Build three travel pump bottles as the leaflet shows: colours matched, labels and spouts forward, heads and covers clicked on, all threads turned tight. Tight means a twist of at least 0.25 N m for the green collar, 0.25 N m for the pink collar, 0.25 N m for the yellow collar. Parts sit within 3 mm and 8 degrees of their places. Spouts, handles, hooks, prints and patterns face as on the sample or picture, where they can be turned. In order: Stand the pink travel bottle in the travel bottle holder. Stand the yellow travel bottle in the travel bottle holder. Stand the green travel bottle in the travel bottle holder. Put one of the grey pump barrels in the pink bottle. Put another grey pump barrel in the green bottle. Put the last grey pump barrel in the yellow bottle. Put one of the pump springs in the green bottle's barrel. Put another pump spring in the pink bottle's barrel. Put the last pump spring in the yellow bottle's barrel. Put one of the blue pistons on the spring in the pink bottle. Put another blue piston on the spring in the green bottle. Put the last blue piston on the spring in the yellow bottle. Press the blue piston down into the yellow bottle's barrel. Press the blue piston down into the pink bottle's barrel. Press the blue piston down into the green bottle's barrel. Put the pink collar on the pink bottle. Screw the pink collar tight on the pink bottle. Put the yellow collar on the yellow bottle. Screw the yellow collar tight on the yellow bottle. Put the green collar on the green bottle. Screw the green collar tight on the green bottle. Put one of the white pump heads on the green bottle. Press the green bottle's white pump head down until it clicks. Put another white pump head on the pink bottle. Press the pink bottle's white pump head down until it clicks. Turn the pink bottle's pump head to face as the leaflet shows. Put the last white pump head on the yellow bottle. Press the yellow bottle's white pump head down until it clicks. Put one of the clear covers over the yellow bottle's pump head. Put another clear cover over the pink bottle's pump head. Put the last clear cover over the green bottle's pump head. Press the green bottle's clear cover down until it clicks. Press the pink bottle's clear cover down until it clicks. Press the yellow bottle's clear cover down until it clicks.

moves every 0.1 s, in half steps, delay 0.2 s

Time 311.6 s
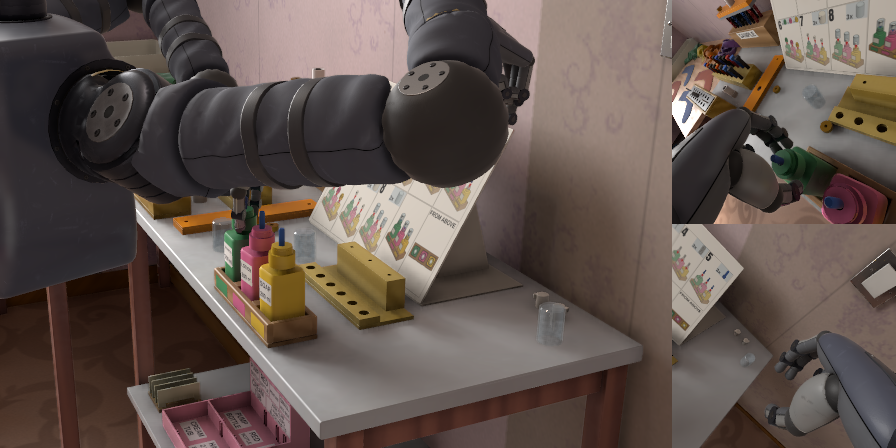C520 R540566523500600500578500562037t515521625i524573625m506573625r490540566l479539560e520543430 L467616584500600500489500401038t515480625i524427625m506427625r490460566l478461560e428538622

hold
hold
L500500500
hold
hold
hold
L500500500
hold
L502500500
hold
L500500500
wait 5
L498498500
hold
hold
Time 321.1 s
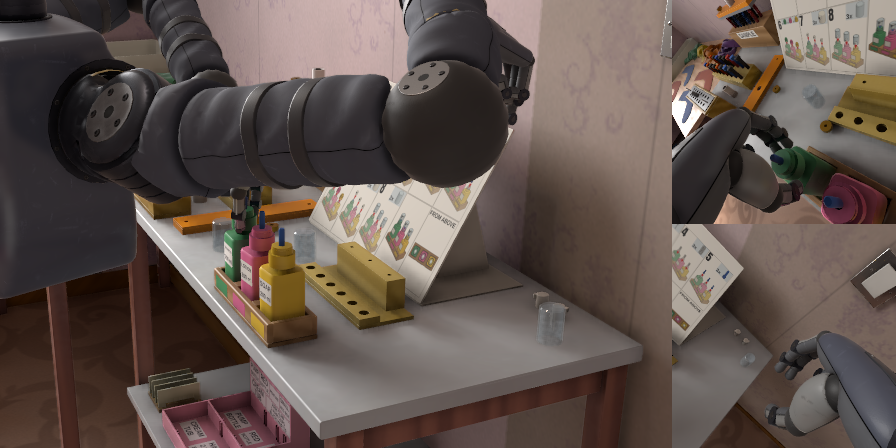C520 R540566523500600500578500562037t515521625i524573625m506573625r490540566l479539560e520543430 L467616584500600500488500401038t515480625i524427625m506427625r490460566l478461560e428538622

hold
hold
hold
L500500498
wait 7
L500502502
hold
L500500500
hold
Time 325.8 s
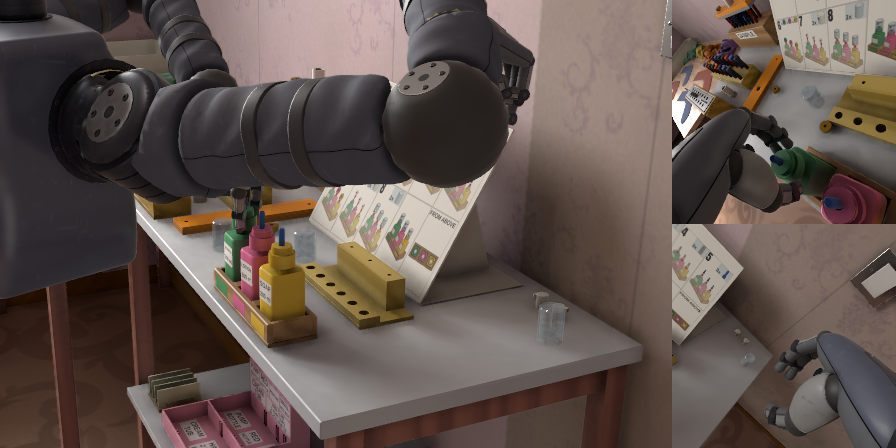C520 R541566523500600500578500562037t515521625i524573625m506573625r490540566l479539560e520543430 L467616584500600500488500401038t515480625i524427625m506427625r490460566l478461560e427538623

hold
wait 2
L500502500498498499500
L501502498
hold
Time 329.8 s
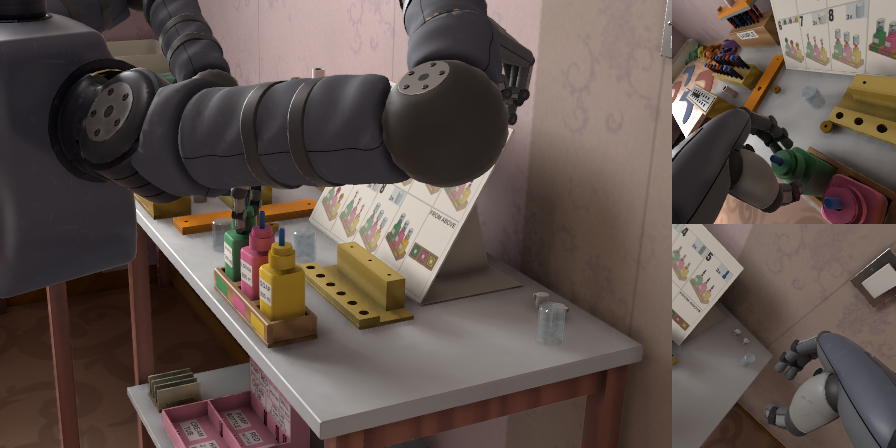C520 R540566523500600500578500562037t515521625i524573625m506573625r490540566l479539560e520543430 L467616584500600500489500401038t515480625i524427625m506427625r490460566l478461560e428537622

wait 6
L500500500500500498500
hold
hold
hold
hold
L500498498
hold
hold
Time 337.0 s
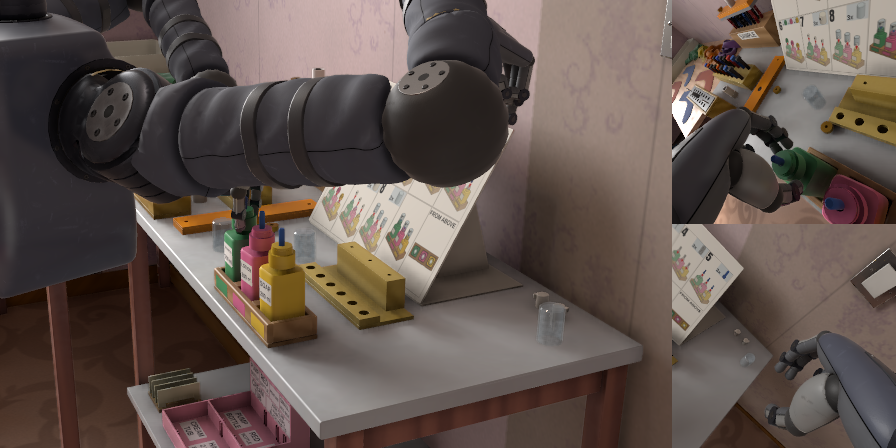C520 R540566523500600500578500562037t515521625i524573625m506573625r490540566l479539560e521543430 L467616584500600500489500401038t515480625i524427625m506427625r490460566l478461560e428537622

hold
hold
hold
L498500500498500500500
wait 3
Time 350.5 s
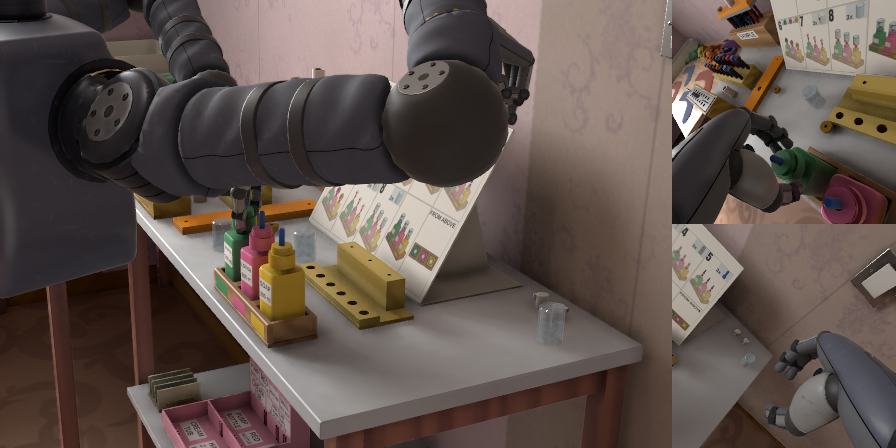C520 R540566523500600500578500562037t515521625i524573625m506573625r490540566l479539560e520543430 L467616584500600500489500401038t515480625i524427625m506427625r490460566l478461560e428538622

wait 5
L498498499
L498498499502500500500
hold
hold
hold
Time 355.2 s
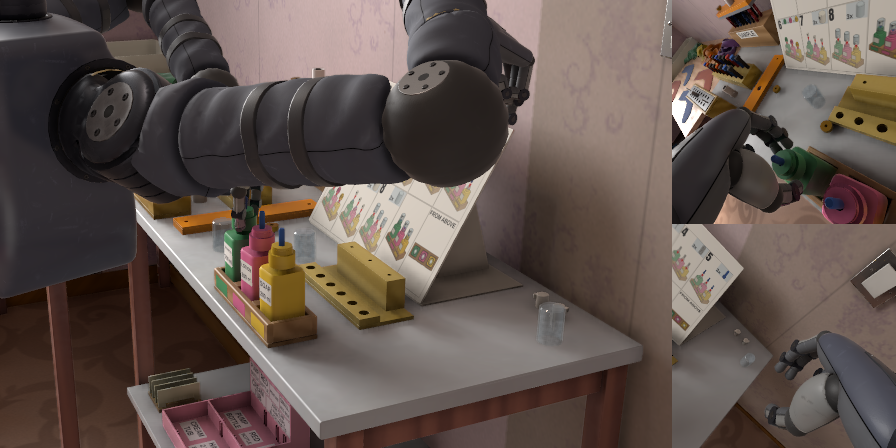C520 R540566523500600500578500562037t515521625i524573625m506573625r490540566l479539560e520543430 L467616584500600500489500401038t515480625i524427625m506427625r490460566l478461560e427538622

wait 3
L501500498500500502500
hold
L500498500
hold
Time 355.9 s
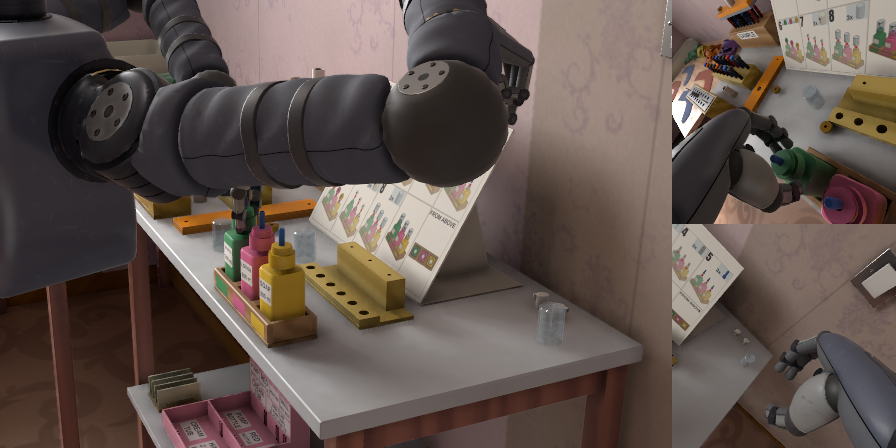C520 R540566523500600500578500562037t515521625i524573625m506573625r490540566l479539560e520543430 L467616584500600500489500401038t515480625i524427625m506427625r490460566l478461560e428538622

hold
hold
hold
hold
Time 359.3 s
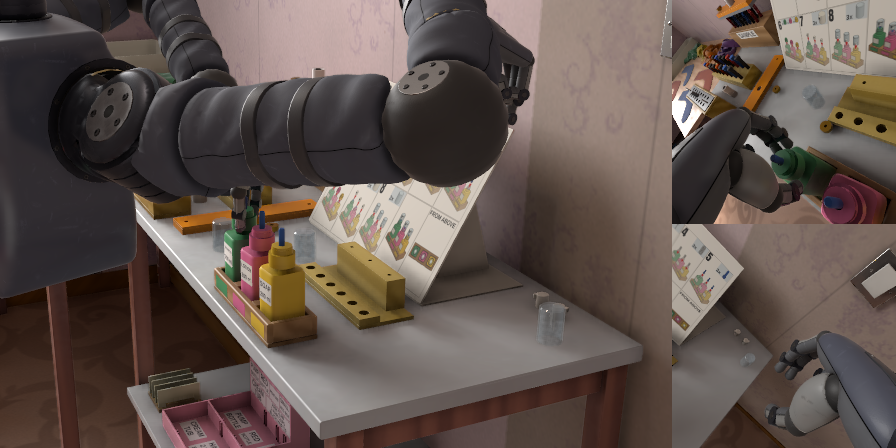C520 R540566523500600500578500562037t515521625i524573625m506573625r490540566l479539560e520543430 L467616584500600500489500401038t515480625i524427625m506427625r490460566l478461560e428538622

hold
L500500500502500501500
hold
hold
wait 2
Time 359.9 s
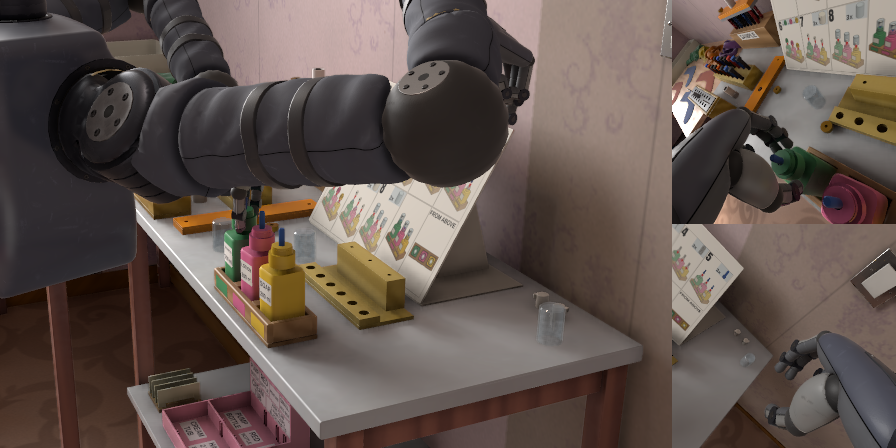C520 R541566523500600500578500562037t515521625i524573625m506573625r490540566l479539560e520543430 L467616584500600501489501401038t515480625i524427625m506427625r490460566l478461560e428538622

L500500502498500500500
hold
hold
L498500500
hold
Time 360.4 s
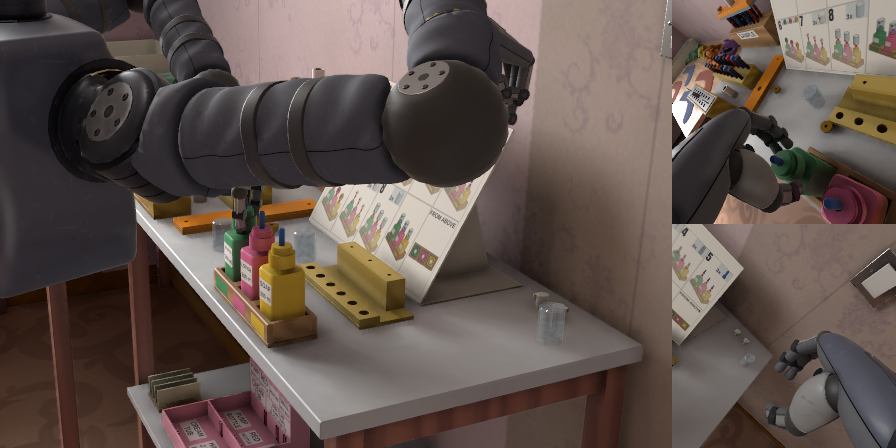C520 R540566523500600500578500562037t515521625i524573625m506573625r490540566l479539560e520543430 L467616584499600500489500401038t515480625i524427625m506427625r490460566l478461560e428538622

hold
L500500500
hold
L500500500500500498500
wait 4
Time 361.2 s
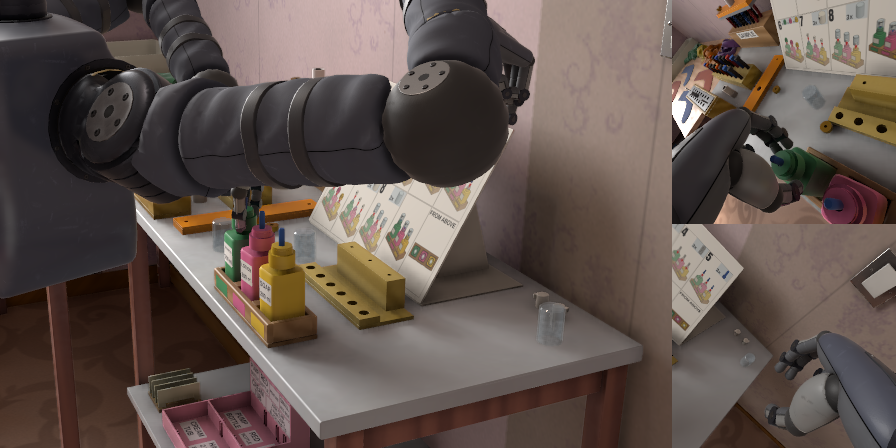C520 R540566523500600500578500562037t515521625i524573625m506573625r490540566l479539560e520543430 L467616584500600500489500401038t515480625i524427625m506427625r490460566l478461560e427538622

L500500498
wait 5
L500498500
hold
hold
hold
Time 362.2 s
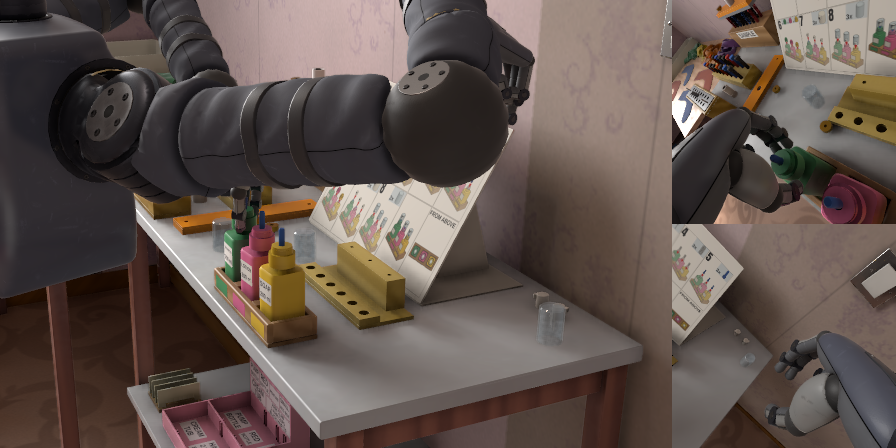C520 R540566523500600500578500562037t515521625i524573625m506573625r490540566l479539560e520543430 L467616584500600500489500401038t515480625i524427625m506427625r490460566l478461560e428538622

hold
hold
L498500500
hold
hold
L500500502
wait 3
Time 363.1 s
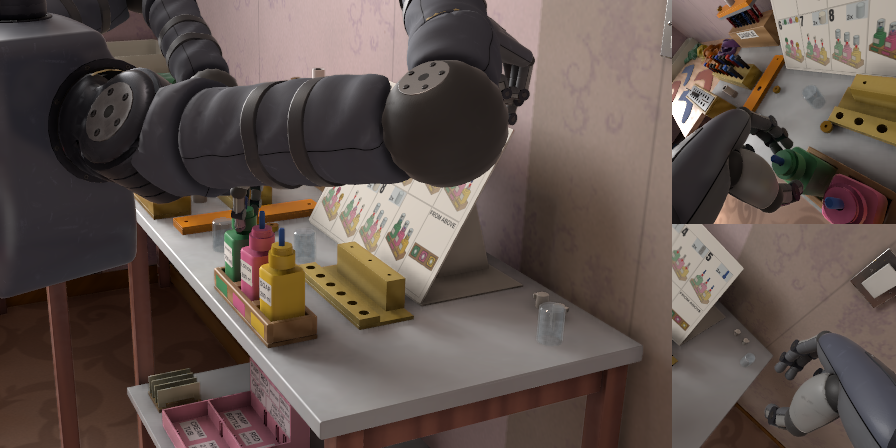C520 R540566523500600500578500562037t515521625i524573625m506573625r490540566l479539560e520543430 L467616584500600500489500401038t515480625i524427625m506427625r490460566l478461560e427538622

hold
hold
L500500498
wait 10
L500502502502500501500
hold
hold
hold
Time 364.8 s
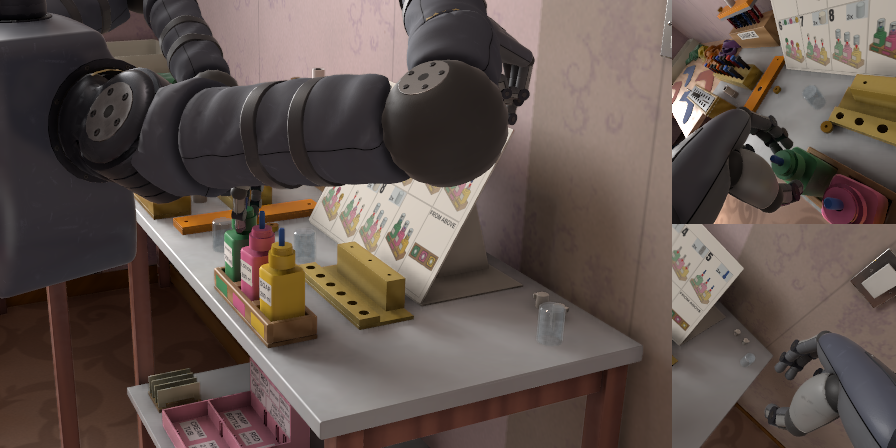C520 R540566523500600500578500562037t515521625i524573625m506573625r490540566l479539560e520543430 L467616584500600501489501401038t515480625i524427625m506427625r490460566l478461560e428538622

hold
hold
L500498498498500499500
hold
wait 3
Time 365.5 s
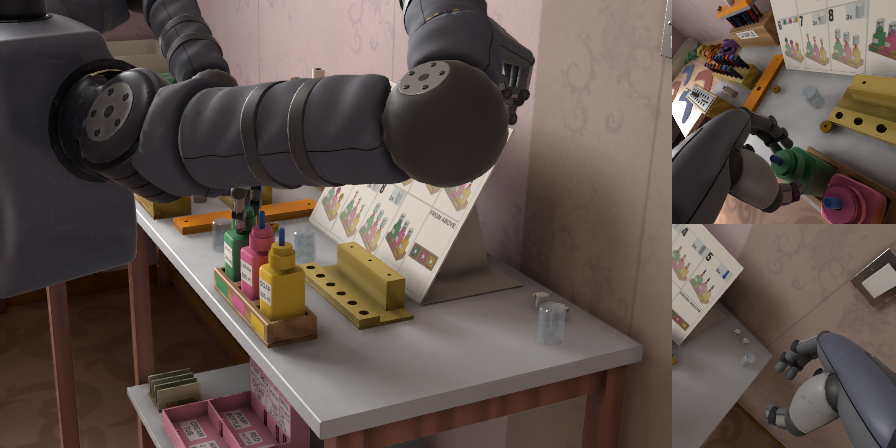C520 R540566523500600500578500562037t515521625i524573625m506573625r490540566l479539560e520543430 L467616584500600500489500401038t515480625i524427625m506427625r490460566l478461560e428538622

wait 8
L499498502
hold
L500500500
hold
hold
hold
hold
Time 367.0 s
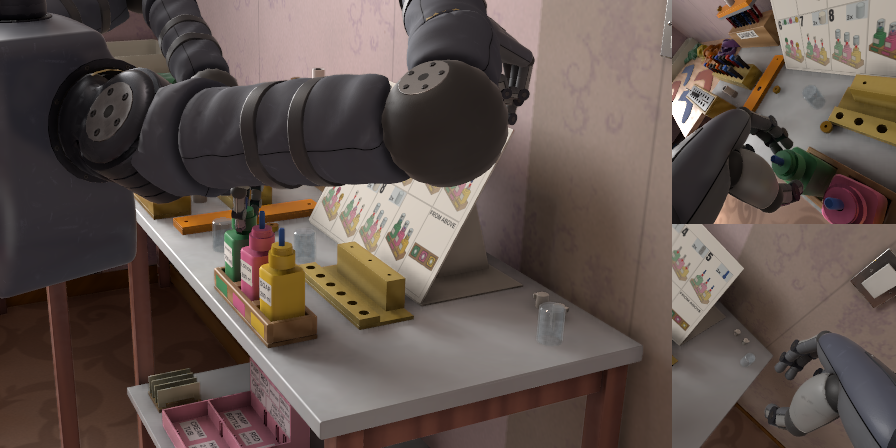C520 R540566523500600500578500562037t515521625i524573625m506573625r490540566l479539560e520543430 L467616584500600500489500401038t515480625i524427625m506427625r490460566l478461560e427538622

hold
L500502498500500502500
hold
hold
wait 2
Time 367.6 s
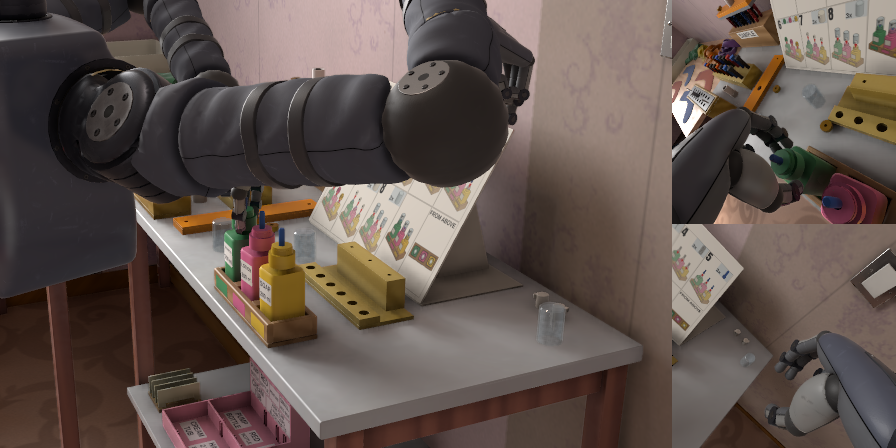C520 R541566523500600500578500562037t515521625i524573625m506573625r490540566l479539560e520543430 L467616584499600500489500401038t515480625i524427625m506427625r490460566l478461560e428538622

hold
L500498500
L500498502500500498500
L499498502
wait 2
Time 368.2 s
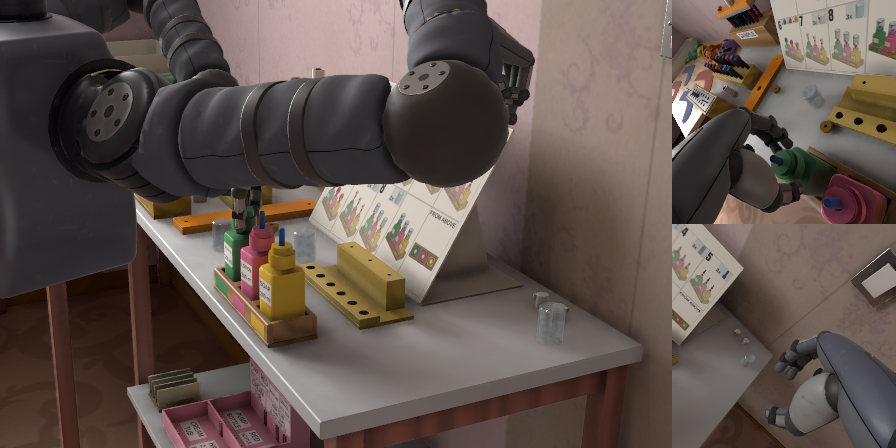C520 R541566523500600500578500562037t515521625i524573625m506573625r490540566l479539560e520543430 L467616584500600500489500401038t515480625i524427625m506427625r490460566l478461560e428538622

hold
hold
hold
L500500500
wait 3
L500500498
hold
L502502500502502500500
hold
L500500500
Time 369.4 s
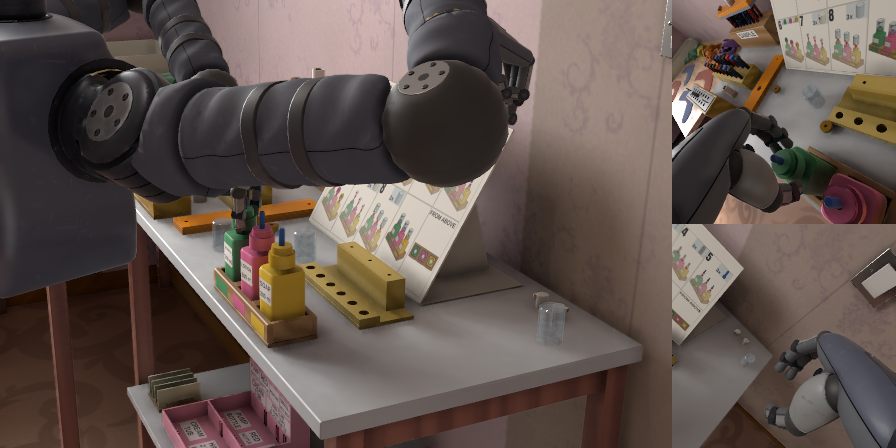C520 R540566523500600500578500562037t515521625i524573625m506573625r490540566l479539560e521543430 L467616584500600500488500401038t515480625i524427625m506427625r490460566l478461560e428538622

hold
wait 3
L498500500498498500500
L498498500
L498498500
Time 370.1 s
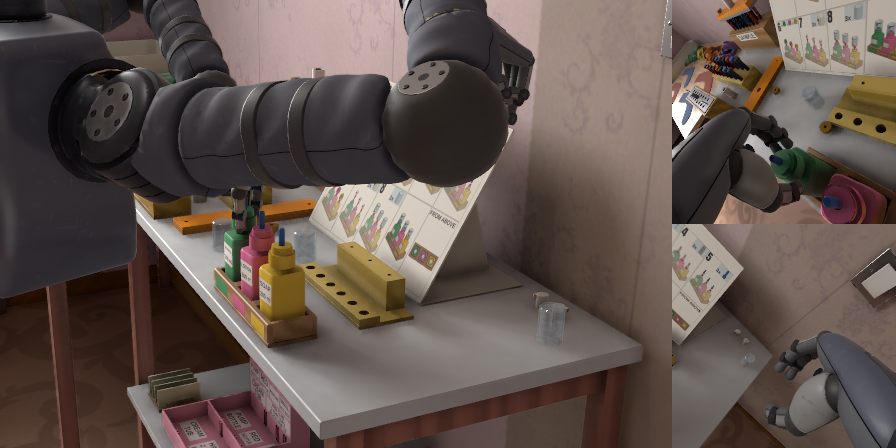C520 R540566523500600500578500562037t515521625i524573625m506573625r490540566l479539560e520543430 L467616584500600501488501401038t515480625i524427625m506427625r490460566l478461560e428538622

hold
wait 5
L500502500
hold
hold
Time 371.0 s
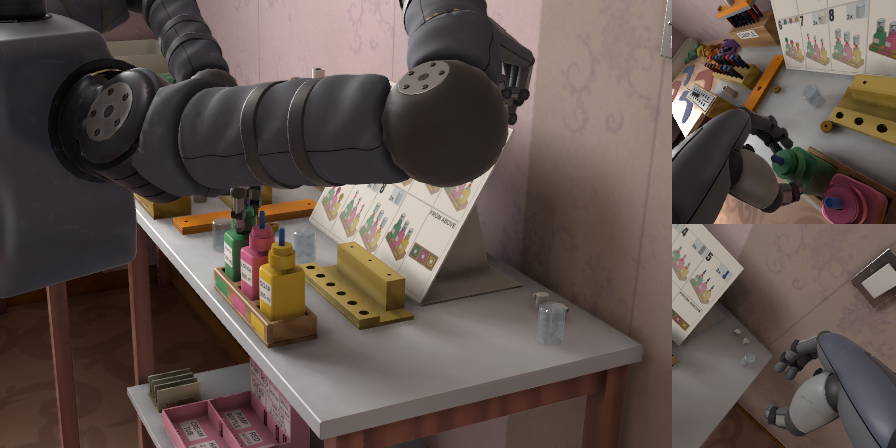C520 R540566523500600500578500562037t515521625i524573625m506573625r490540566l479539560e520543430 L467616584500600500489500401038t515480625i524427625m506427625r490460566l478461560e427538622

hold
hold
hold
L500498500
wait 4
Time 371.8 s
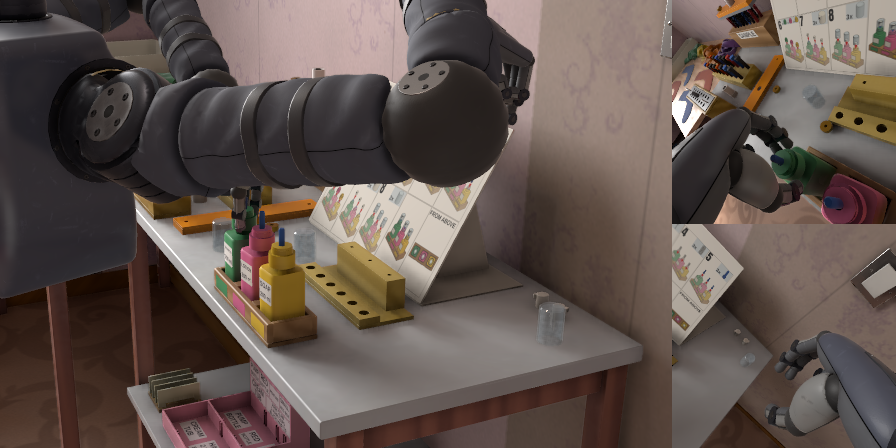C520 R540566523500600500578500562037t515521625i524573625m506573625r490540566l479539560e520543430 L467616584500600500489500401038t515480625i524427625m506427625r490460566l478461560e428538622

hold
L500500502
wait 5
L500500498
hold
L500500498502500501500
Le505494495
L500500500500500500500
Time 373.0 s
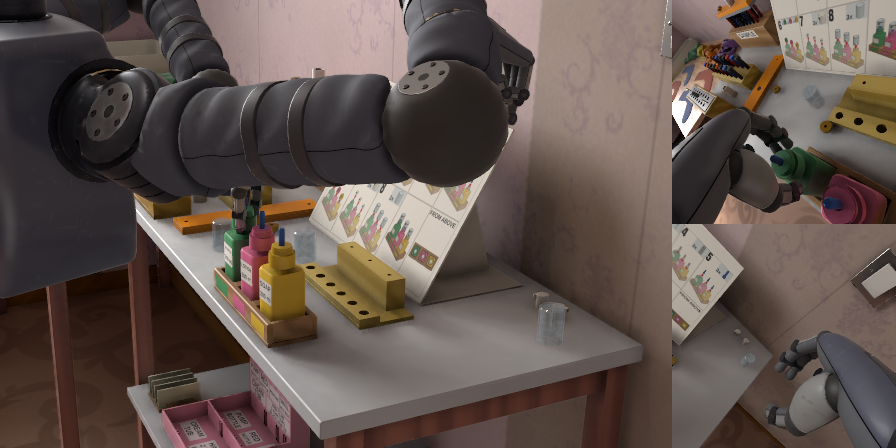C520 R540566523500600500578500562037t515521625i524573625m506573625r490540566l479539560e520543430 L467616584500600500489500401038t515480625i524427625m506427625r490460566l478461560e428538622

hold
hold
hold
hold
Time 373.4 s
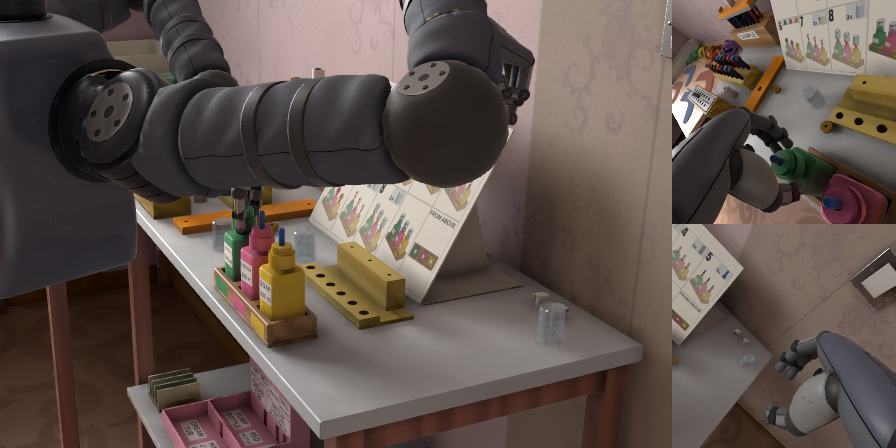C520 R540566523500600500578500562037t515521625i524573625m506573625r490540566l479539560e520543430 L467616584500600501489501401038t515480625i524427625m506427625r490460566l478461560e428538622

hold
L498500500498500499500
hold
hold
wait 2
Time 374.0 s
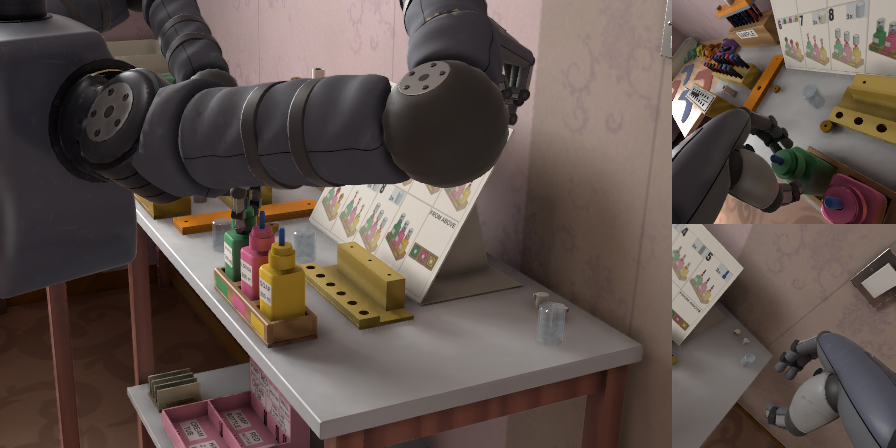C520 R540566523500600500578500562037t515521625i524573625m506573625r490540566l479539560e520543430 L467616584500600499489499401038t515480625i524427625m506427625r490460566l478461560e427538622

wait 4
L502500500502500500500
hold
hold
hold
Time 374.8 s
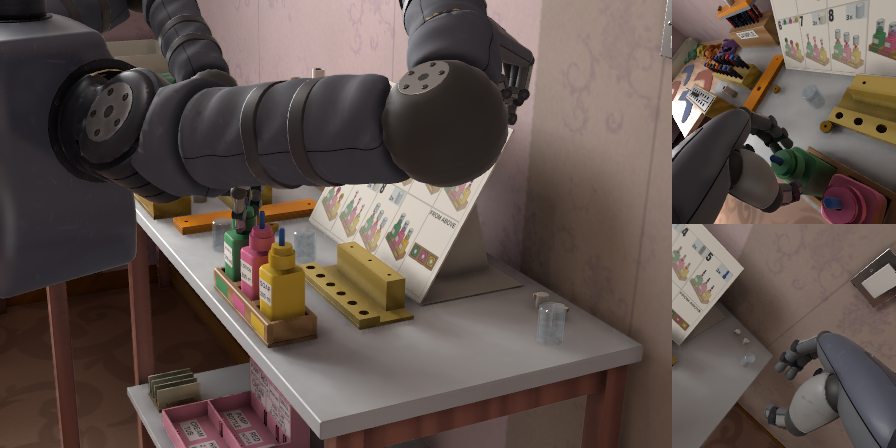C520 R540566523500600500578500562037t515521625i524573625m506573625r490540566l479539560e520543430 L467616584500600500489500401038t515480625i524427625m506427625r490460566l478461560e428538622

hold
hold
L498500500
L498500500499500502500
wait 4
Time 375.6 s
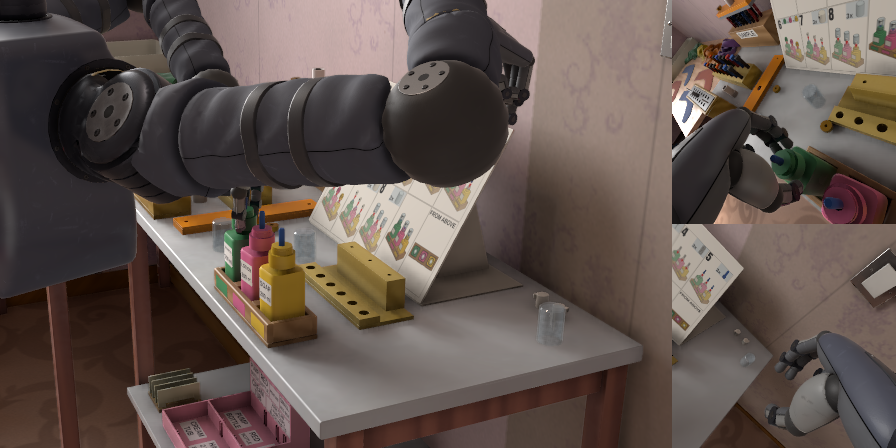C520 R540566523500600500578500562037t515521625i524573625m506573625r490540566l479539560e520543430 L467616584499600500489500401038t515480625i524427625m506427625r490460566l478461560e428538622

hold
L498498500501500498500
hold
L500500502
hold
L500500500
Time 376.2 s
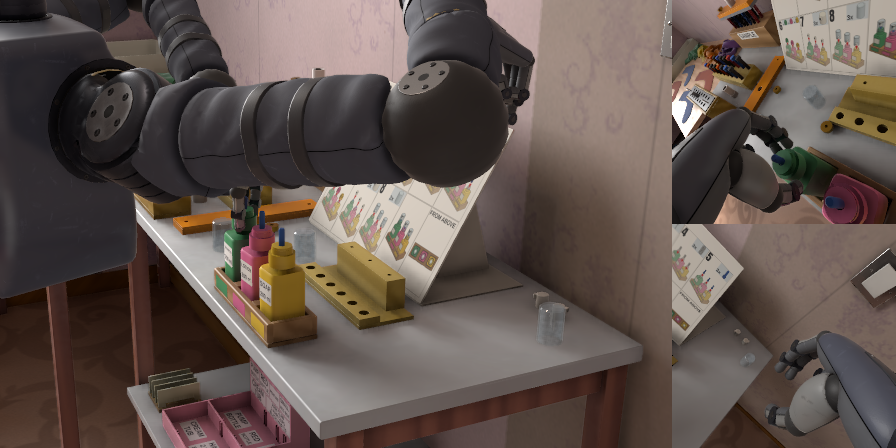C520 R540566523500600500578500562037t515521625i524573625m506573625r490540566l479539560e520543430 L467616584500600500489500401038t515480625i524427625m506427625r490460566l478461560e428538622

hold
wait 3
L501500498499500502500
hold
L500500500500500500500
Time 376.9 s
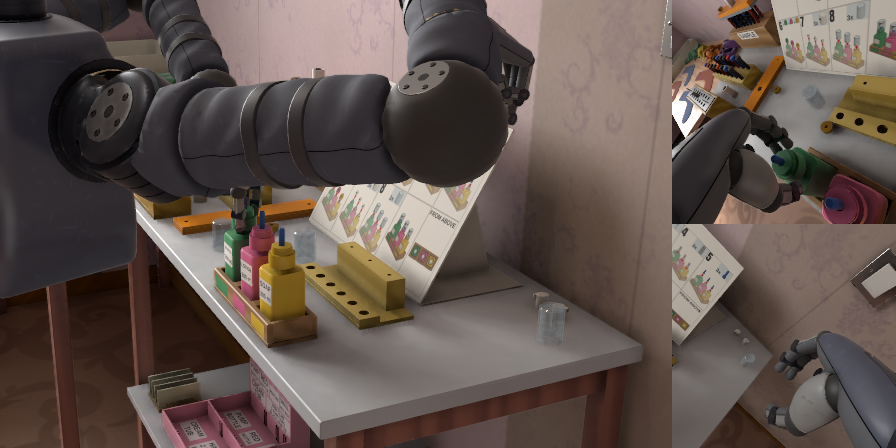C520 R540566523500600500578500562037t515521625i524573625m506573625r490540566l479539560e520543430 L467616584500600500489500401038t515480625i524427625m506427625r490460566l478461560e428538622

hold
hold
hold
hold
hold
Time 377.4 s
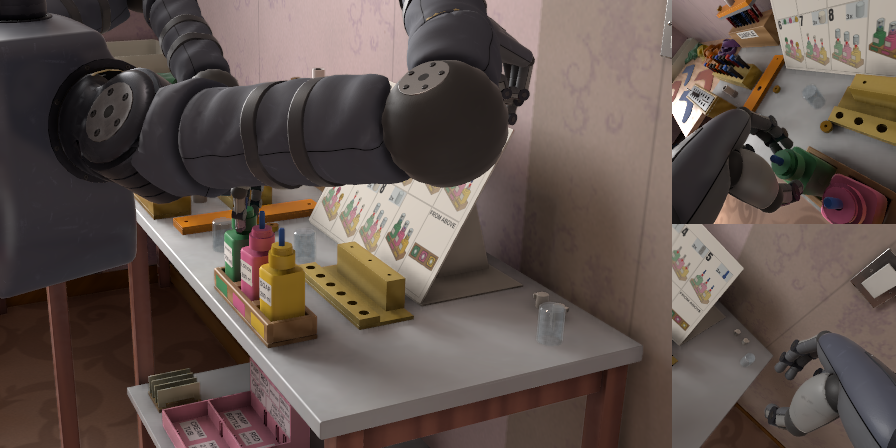C520 R540566523500600500578500562037t515521625i524573625m506573625r490540566l479539560e520543430 L467616584500600500489500401038t515480625i524427625m506427625r490460566l478461560e428538622

L498500500
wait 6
L500500500500502498500
hold
hold
hold
hold
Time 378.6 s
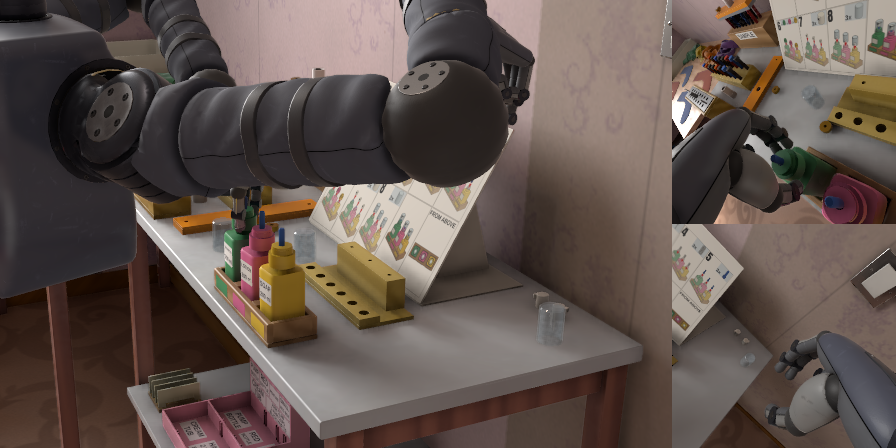C520 R540566523500600500578500562037t515521625i524573625m506573625r490540566l479539560e520543430 L467616584501600500488500401038t515480625i524427625m506427625r490460566l478461560e427538623

L502500500500498502500
hold
L500500500
hold
hold
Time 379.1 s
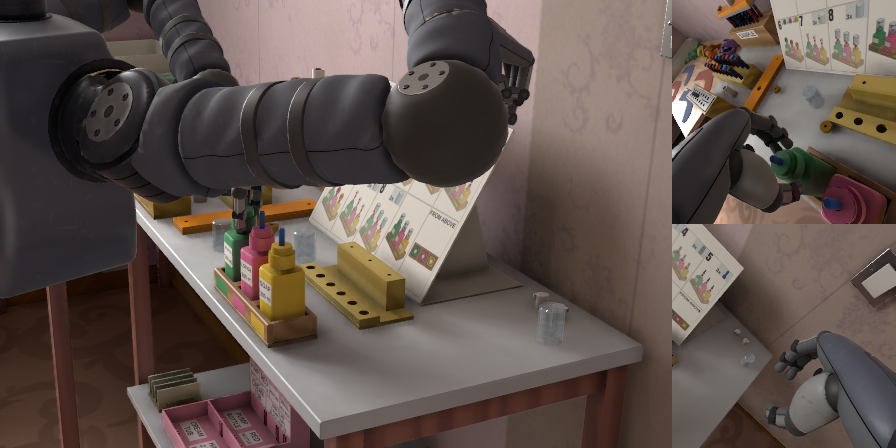C520 R540566523500600500578500562037t515521625i524573625m506573625r490540566l479539560e520543430 L467616584500600500489500401038t515480625i524427625m506427625r490460566l478461560e428538622

hold
hold
hold
L498500500
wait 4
L500500500502500500500
hold
L500500500500500498500
hold
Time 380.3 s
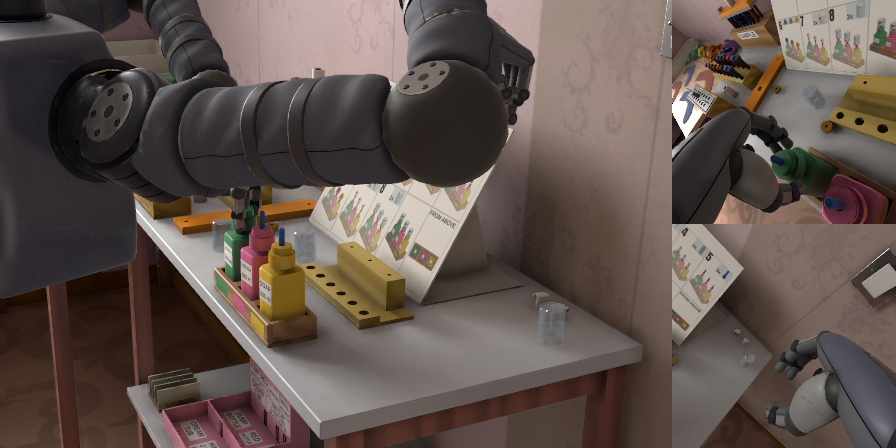C520 R540566523500600500578500562037t515521625i524573625m506573625r490540566l479539560e520543430 L467616584500600501489501401038t515480625i524427625m506427625r490460566l478461560e428538622

hold
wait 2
L500498498
L500498498500500502500
hold
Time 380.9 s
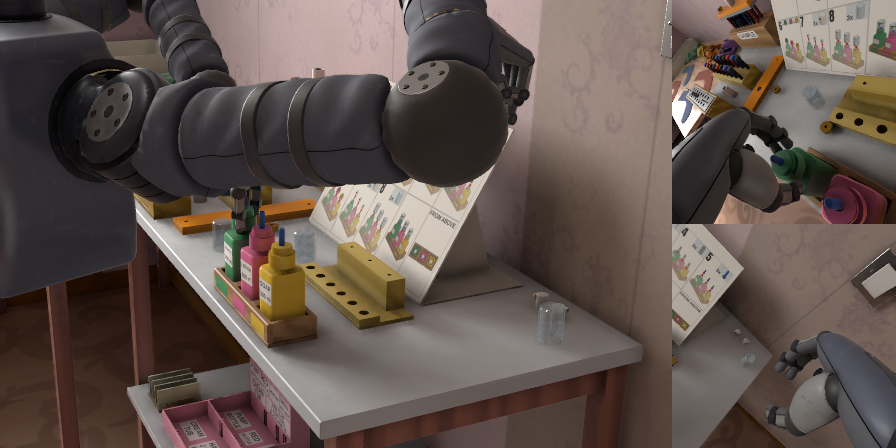C520 R540566523500600500578500562037t515521625i524573625m506573625r490540566l479539560e520543430 L467616584501600500489500401038t515480625i524427625m506427625r490460566l478461560e428538622

hold
hold
hold
L500500502
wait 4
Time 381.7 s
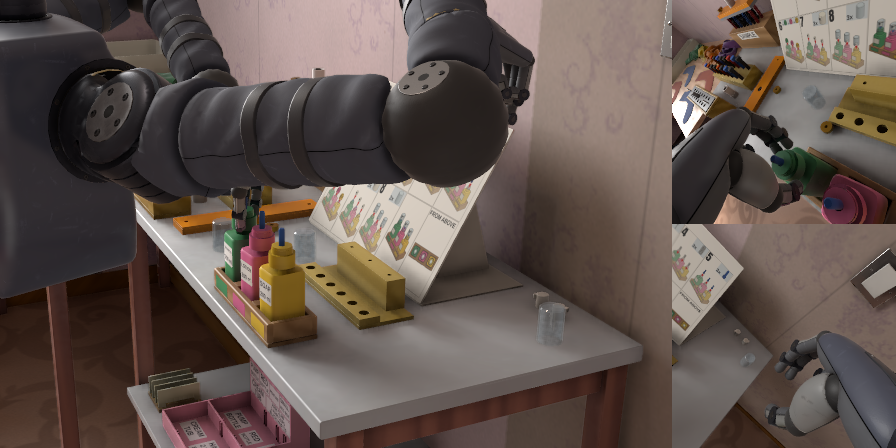C520 R540566523500600500578500562037t515521625i524573625m506573625r490540566l479539560e520543430 L467616584500600500489500401038t515480625i524427625m506427625r490460566l478461560e428538622

hold
L500502500498500500500
L500502498
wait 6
L499498502501502498500
hold
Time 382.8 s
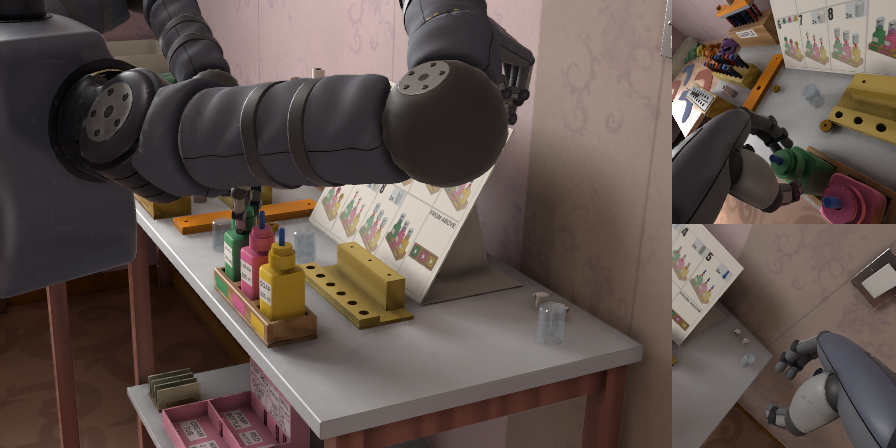C520 R540566523500600500578500562037t515521625i524573625m506573625r490540566l479539560e520543430 L467616584500600500489499401038t515480625i524427625m506427625r490460566l478461560e428538622

hold
hold
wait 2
L500500500499498502500
hold
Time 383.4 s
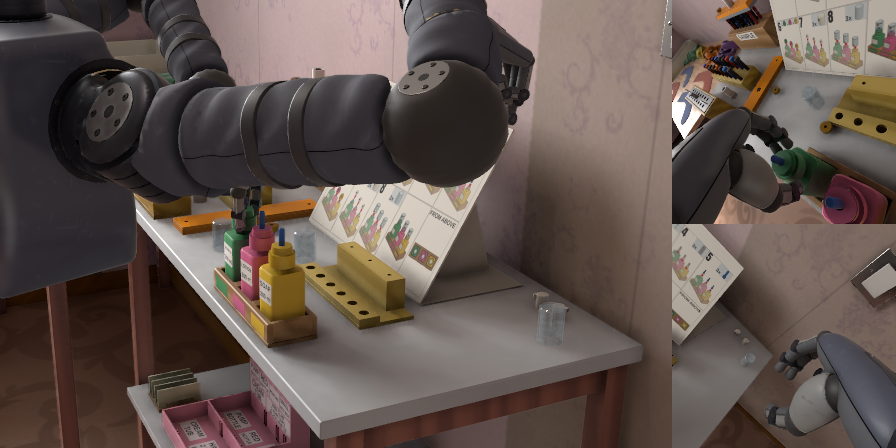C520 R540566523500600500578500562037t515521625i524573625m506573625r490540566l479539560e520543430 L467616584501600500488500401038t515480625i524427625m506427625r490460566l478461560e427538622

L500500498
hold
hold
L500500500
hold
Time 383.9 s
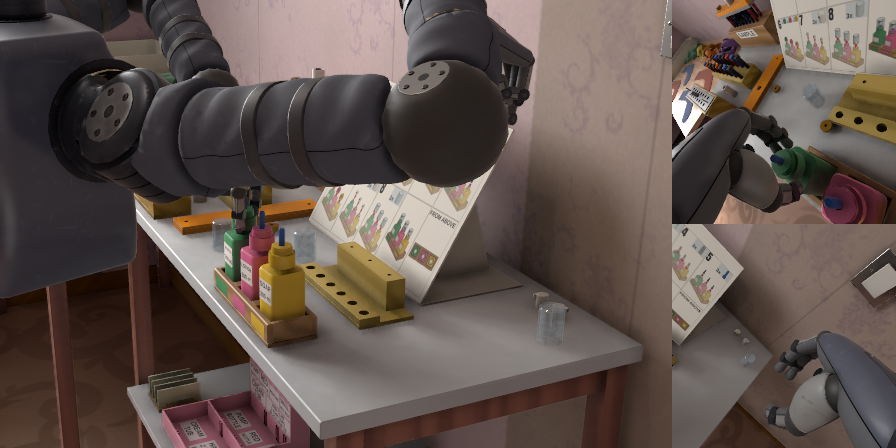C520 R540566523500600500578500562037t515521625i524573625m506573625r490540566l479539560e520543430 L467616584500600500489499401038t515480625i524427625m506427625r490460566l478461560e428538622

hold
hold
hold
L500500502502500500500
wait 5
L498500499500500498500
hold
hold
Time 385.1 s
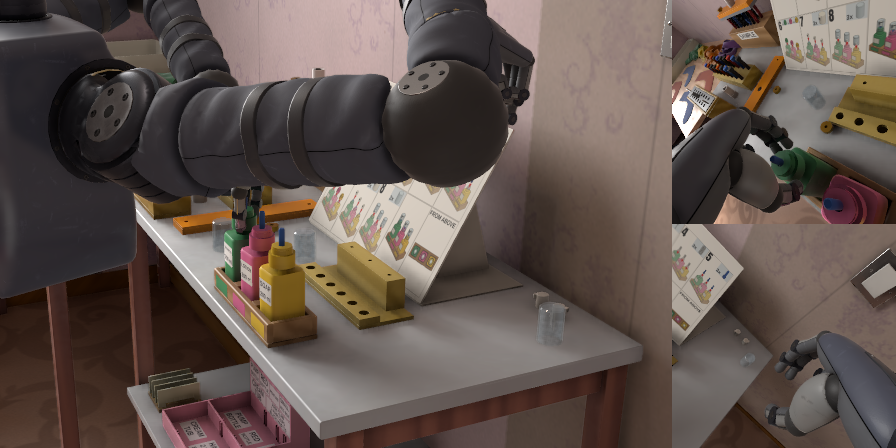C520 R540566523500600500578500562037t515521625i524573625m506573625r490540566l479539560e520543430 L467616584500600500489500401038t515480625i524427625m506427625r490460566l478461560e428538622

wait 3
L500498500
L500498500499500502500
hold
hold
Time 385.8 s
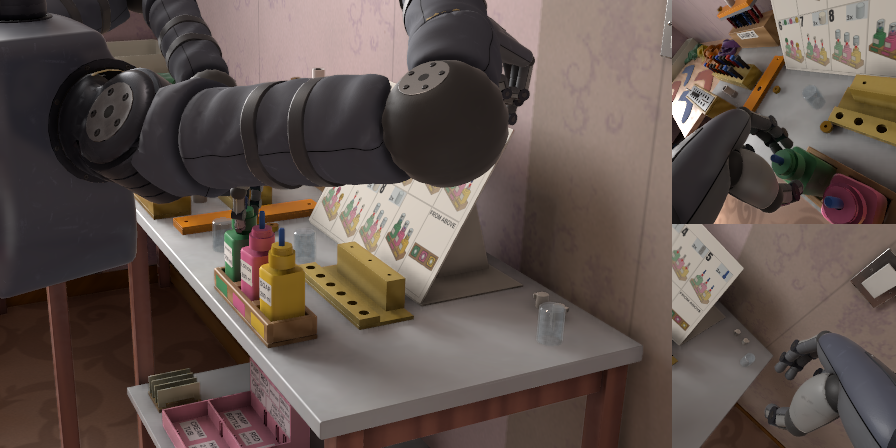C520 R540566523500600500578500562037t515521625i524573625m506573625r490540566l479539560e520543430 L467616584500600500489500401038t515480625i524427625m506427625r490460566l478461560e428538622

L500500500
hold
hold
L500502500501500498500
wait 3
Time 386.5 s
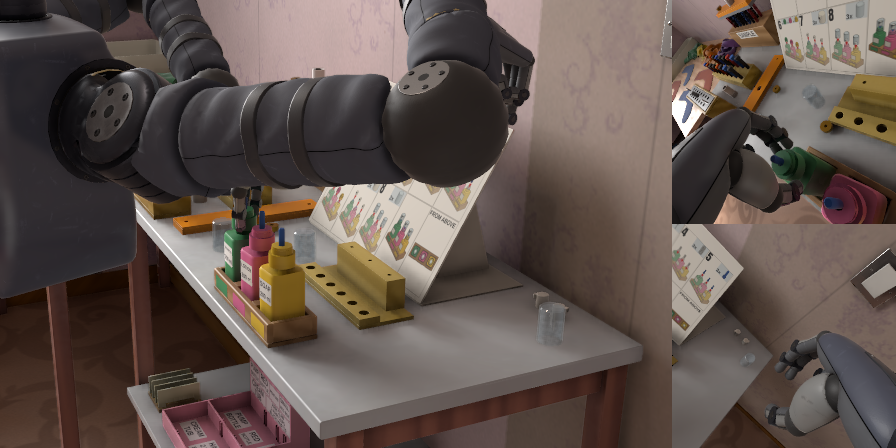C520 R540566523500600500578500562037t515521625i524573625m506573625r490540566l479539560e520543430 L467616584500600500489500401038t515480625i524427625m506427625r490460566l478461560e428538622

hold
hold
hold
L500498500500500502500
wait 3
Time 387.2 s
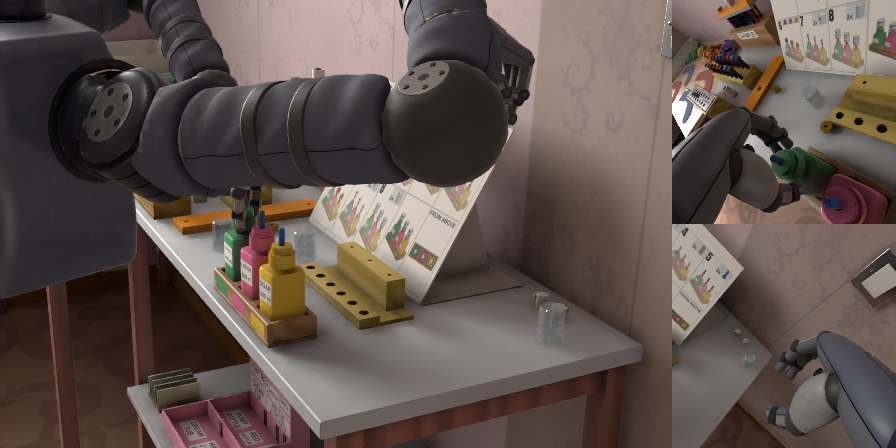C520 R540566523500600500578500562037t515521625i524573625m506573625r490540566l479539560e520543430 L467616584500600500489500401038t515480625i524427625m506427625r490460566l478461560e428538622

hold
hold
hold
L498500500498500499500
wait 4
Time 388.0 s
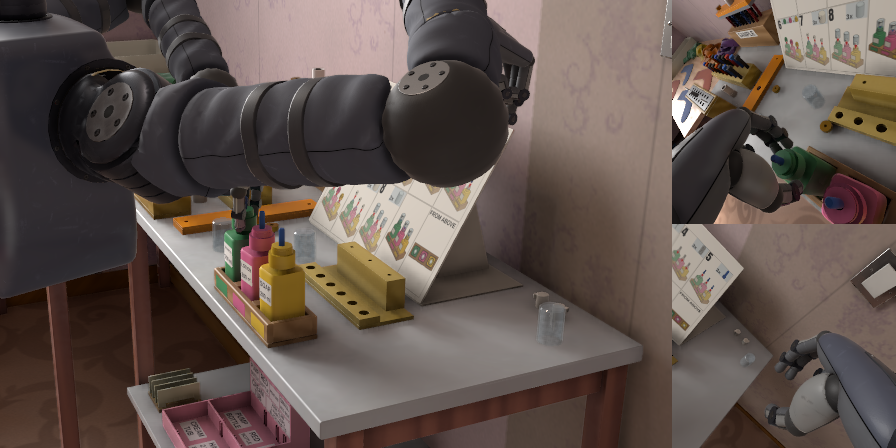C520 R540566523500600500578500562037t515521625i524573625m506573625r490540566l479539560e520543430 L467616584500600499489499401038t515480625i524427625m506427625r490460566l478461560e427538623

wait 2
L500500502
L502502501502500501500
hold
L500500498
hold
